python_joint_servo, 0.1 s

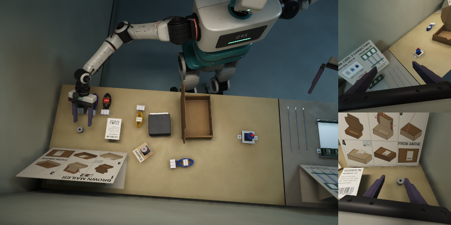R joints 130 136 -116 77 -95 46 -31, 232 -806 101, 63 -35 -69, -50 -87 -1, 70. L joints 48 105 -46 124 -66 37 -37, 461 342 319, 65 -42 -64, -69 -67 -26, 128. Torso joints 398. Base. Camera 601 -433 1256, -25 7 -96, 25 97 1
right.servo_j([2.274, 2.372, -2.029, 1.351, -1.666, 0.798, -0.536])
right.gripper.move(0.070)
left.servo_j([0.831, 1.841, -0.801, 2.158, -1.158, 0.654, -0.654])
left.gripper.move(0.128)
torso.move(0.398)
base.move(0.000, 0.000, 0.000)

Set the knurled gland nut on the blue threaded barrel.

right.servo_j([2.368, 2.347, -2.081, 1.193, -1.630, 0.753, -0.656])
left.servo_j([0.830, 1.841, -0.802, 2.158, -1.159, 0.652, -0.654])
